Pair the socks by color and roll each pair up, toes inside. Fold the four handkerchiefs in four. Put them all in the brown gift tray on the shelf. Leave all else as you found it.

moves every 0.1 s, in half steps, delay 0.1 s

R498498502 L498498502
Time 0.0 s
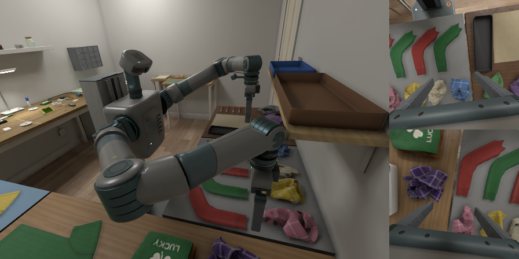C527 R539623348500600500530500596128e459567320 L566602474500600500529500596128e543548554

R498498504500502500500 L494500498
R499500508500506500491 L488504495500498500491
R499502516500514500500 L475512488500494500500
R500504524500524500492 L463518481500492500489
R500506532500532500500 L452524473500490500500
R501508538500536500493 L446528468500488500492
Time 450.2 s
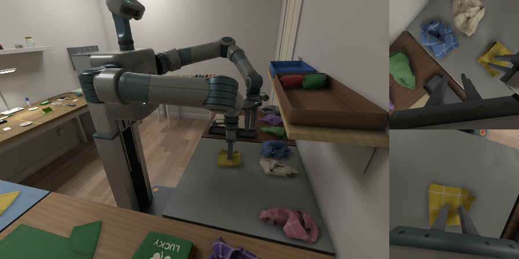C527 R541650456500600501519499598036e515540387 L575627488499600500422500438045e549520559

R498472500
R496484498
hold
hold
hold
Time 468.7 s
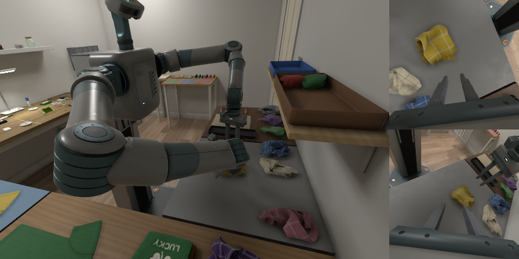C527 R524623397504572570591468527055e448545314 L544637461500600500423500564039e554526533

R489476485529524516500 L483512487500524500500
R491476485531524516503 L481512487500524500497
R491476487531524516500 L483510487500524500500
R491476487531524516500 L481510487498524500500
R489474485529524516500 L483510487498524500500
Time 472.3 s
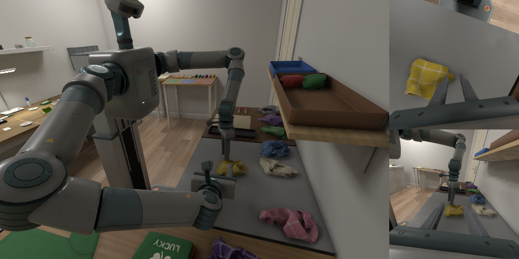C527 R518610387529526592595500470061e424554309 L534650453500600499487501599033e554534521

L498518502
L500514502
L500510502
hold
hold
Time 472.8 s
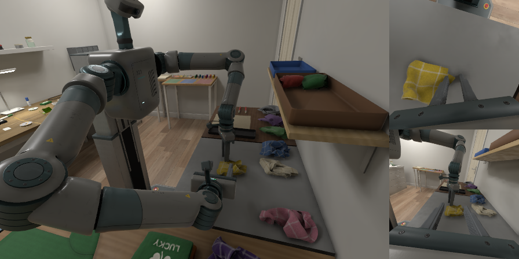C527 R518610387529526592595500470061e424554309 L534653453500600499488501599033e554536521

hold
L498500502
hold
L498504502
L498504502
L498506502
L498506502
R500498504
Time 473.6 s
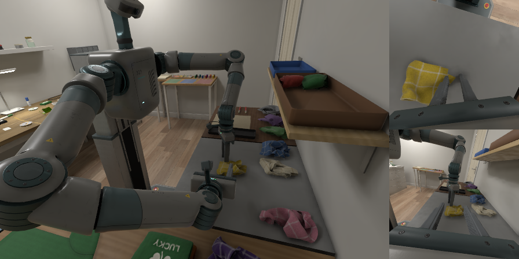C527 R518610387529526592595500470061e424554309 L534653453500600499488501599033e554537521

hold
hold
hold
L498504502502500500493
L498504498
L498504496502502500486
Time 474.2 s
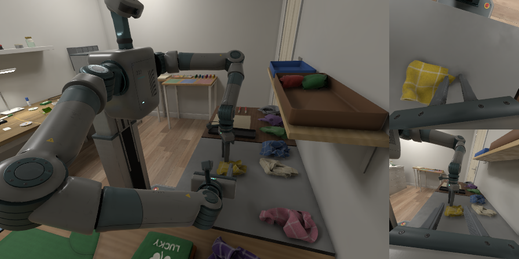C527 R519610388529526592595500470061e424554309 L534653453500600499488501599025e554537521

L500504494
L500504494500500498491
L499504492498500498491
L500504494498500498497
L500504494498500500500
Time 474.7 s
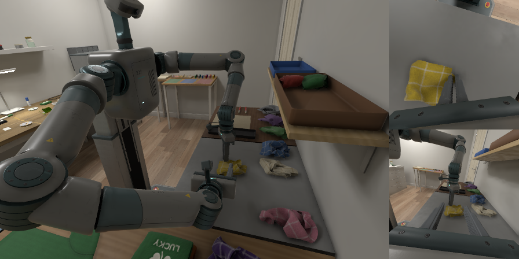C527 R519610388529526592595500470061e424554309 L534653451501600498489502599001e554537519

L500504494498500500507
hold
hold
hold
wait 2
L500504500498498500495
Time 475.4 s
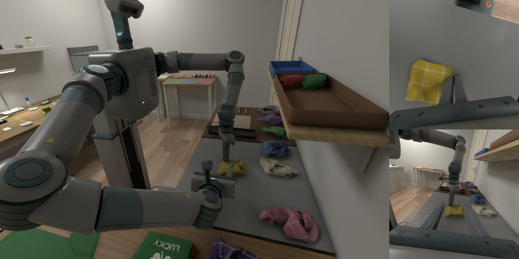C527 R519610388529526592595500470061e424554309 L534653450501600497489503599006e554537519

L500504498496498500500
L500504498
hold
hold
hold
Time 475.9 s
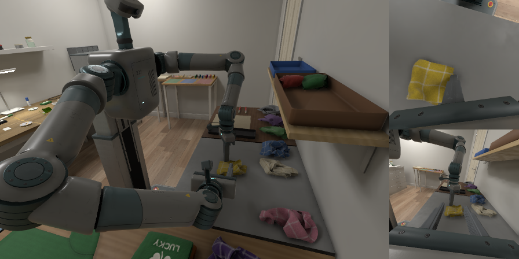C527 R519610388529526592595500470061e424554309 L535653450501600496488504599000e554538520

L498494500
L498484500500498500500
L498466500504496500500
L498452500506494500500
L498452500
L496464502504496502500
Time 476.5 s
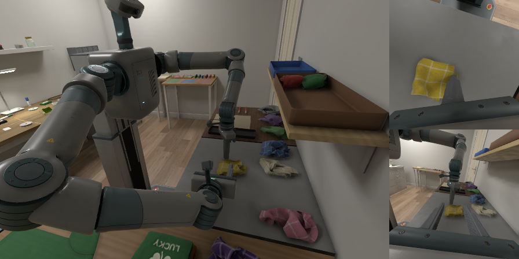C527 R519610388529526592595500470061e424554309 L535647449501600498485502599000e554533519

R498498502 L498480504
hold
hold
hold
L498500504498502500509
L497504508498502500526
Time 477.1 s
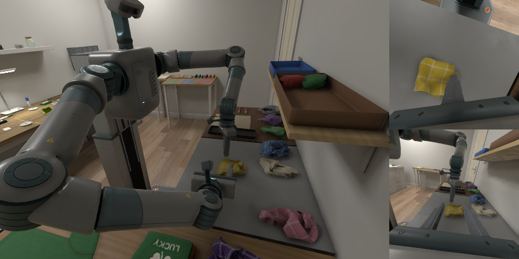C527 R519610388529526592595500470061e424554309 L535644449500600500484500599000e554531519

L497510514496504498500
L497514518496506498509
L497518518
L497522516498504500500
L499526510498502500500
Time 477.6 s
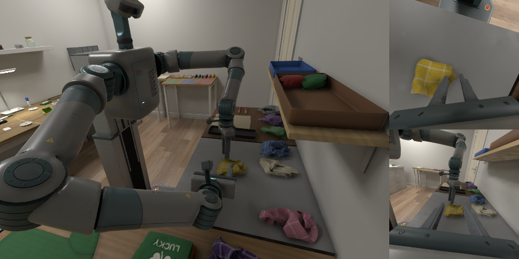C527 R519610388529526592595500470061e424554309 L534647452500600497487503599035e554533522

L498528504
L498524502
L500518500e499512492
L500510502e499504492
hold
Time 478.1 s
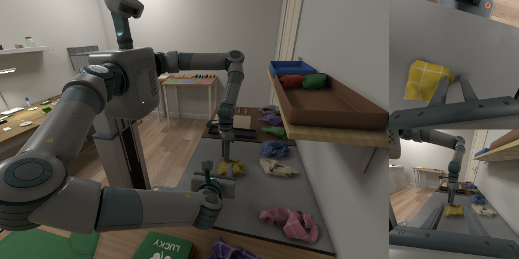C527 R519610387529526592595500470061e424554309 L534652453500600497488503599035e554537523

hold
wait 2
L498500502
L498502502
L498504502
L500506502
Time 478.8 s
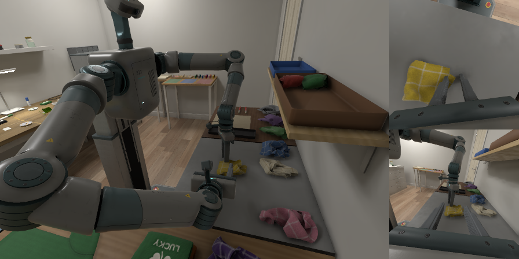C527 R519610388529526592595500470061e424554309 L534653453500600497488503599035e554537522

L498506502
hold
hold
L498506502500500500492
L500506500498500500500
L500504496498500498488
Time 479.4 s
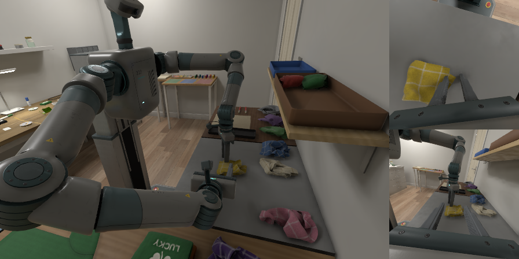C527 R518610388529526592595500470061e424554309 L534653452500600496488504599027e554538522

L500504496498500498500
L500504494498500498490
L500504494496500500490
L500504494496500500497
L500504494496500500500
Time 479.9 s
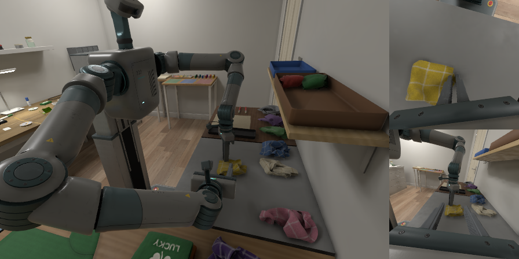C527 R518610388529526592595500470061e424554309 L534653451501600494488506599007e554538522

L500504496
L500504496
L500504496
hold
hold
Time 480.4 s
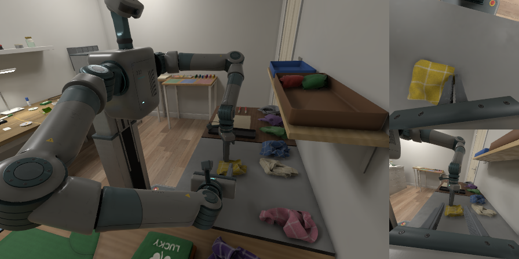C527 R518610388529526592595500470061e424554309 L535653450501600493488507599007e554538522

hold
L498504502500500498495
L498504500
L498504498
L498504498
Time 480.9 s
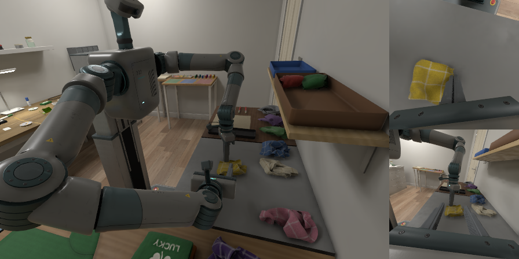C527 R518610388529526592595500470061e424554309 L535653449501600493488507599002e554538522

hold
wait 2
L496498500500498500500
L496488500502498502500
L498468500506496502500
L498448500508494501500
